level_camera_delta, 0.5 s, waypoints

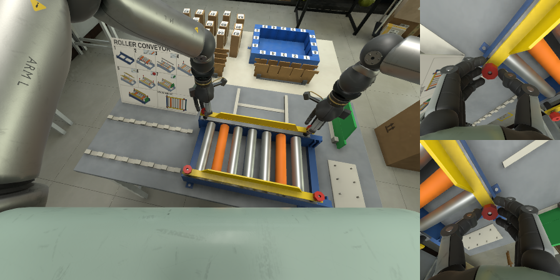R 406 546 372, 0 100 -1, 61 1 79, 29, tips 0 -24 145, 23 16 146, 0 22 147, -23 17 146. L -24 547 461, 0 100 0, 39 0 -92, 28, tips 0 24 145, 23 -16 145, 0 -23 148, -23 -16 145. Base. Head 0 60. Camera 679, 0 87 50, 100 0 0

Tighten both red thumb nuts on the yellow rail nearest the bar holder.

R500500501501501500513t500493499i500511500m500506499r500509500 L499501500500500500514t500508500i500490501m500494499r500490501 B500500500
